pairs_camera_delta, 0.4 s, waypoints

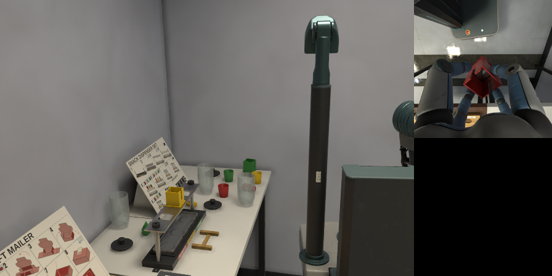R 831 314 1258, 4 96 28, 87 -17 46, 71, tips 0 -45 158, 36 0 162, 0 45 158, -35 0 162. Base. Camera 851, -4 -96 -28

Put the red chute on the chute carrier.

position x=+0 y=+0 z=+1 rotation rx=-0.1 ry=+0.0 rz=+0.0 thumb thumb_x=+0 thumb_y=+0 thumb_z=+0 index index_x=-8 index_y=+0 index_z=-2 middle middle_x=+0 middle_y=+0 middle_z=+0 ring ring_x=+8 ring_y=+0 ring_z=-2 | base forward=+1 left=+0 turn_left=+1.1
